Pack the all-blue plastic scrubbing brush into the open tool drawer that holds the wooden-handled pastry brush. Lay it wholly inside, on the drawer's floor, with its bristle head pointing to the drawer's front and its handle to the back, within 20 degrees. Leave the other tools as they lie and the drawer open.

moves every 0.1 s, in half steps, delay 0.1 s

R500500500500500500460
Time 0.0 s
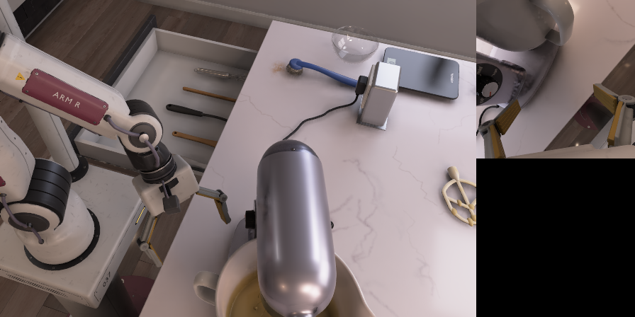C553 R481698346529591471417508445144

R501500513500500500460
R504498535500500500460
R510498564
R517496590500498500460
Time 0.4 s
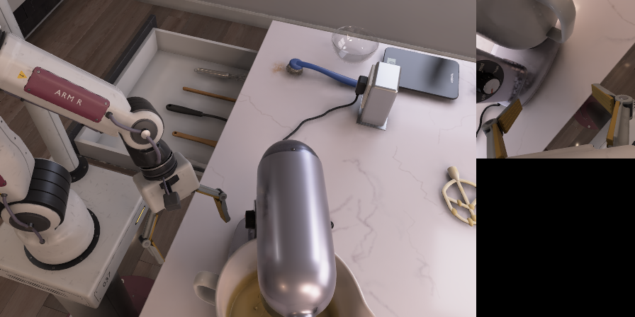C553 R482698349529591470417508445129

R527496615501492497460
R535496633500486493460
R544494644500478488460
R548494651501470486473
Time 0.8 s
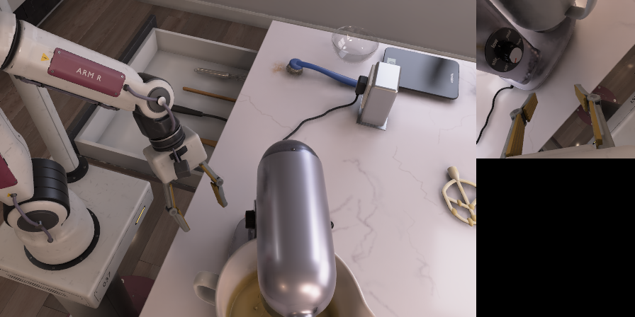C553 R486697366532590471419510441067

R554492652501462483500
R557492650503456482500
R560490646503452482500
R559490637503450482500
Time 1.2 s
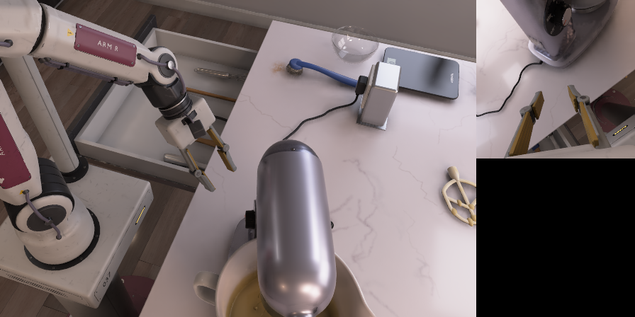C553 R494696388544587478433516427054

R560490632503448482500
R559490626504446484500
R561490625504446484500
R562490626504446484500
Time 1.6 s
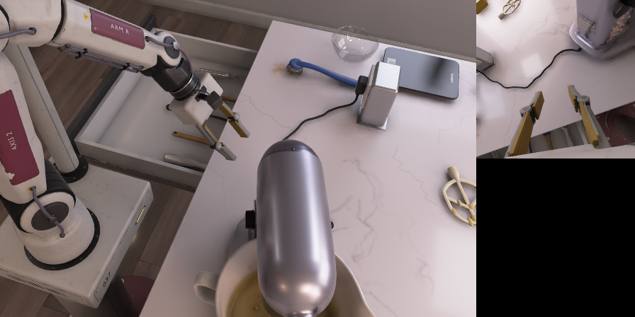C553 R503695409556582492456521413054

R566488630504452484500
R570488636503458486500
R574488640503470489500
R578488638502484492500
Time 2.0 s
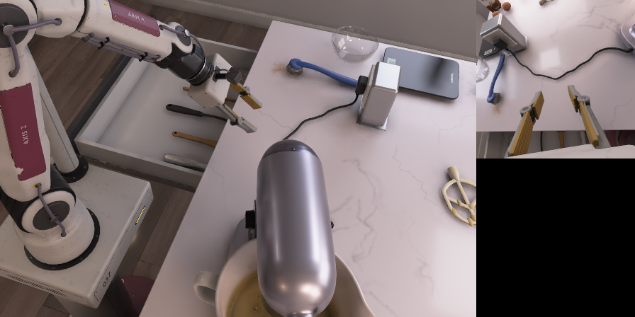C553 R513693429562578508480525405054

R580488637501498495500
R581490636501508497500
R583492634502516499500
R581494631502520499500
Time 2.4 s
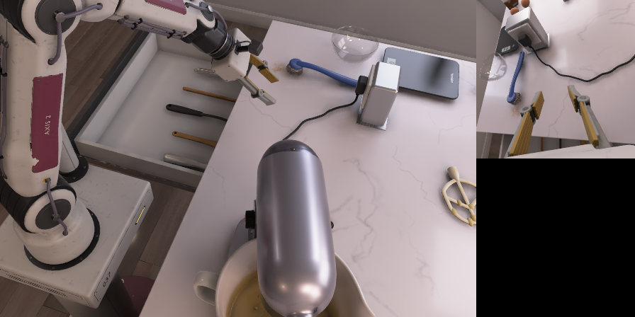C553 R525691450564577509483525405054

R581496627502522499500
R579500620501520497500
R578504614501516497500
R576510608501510497500
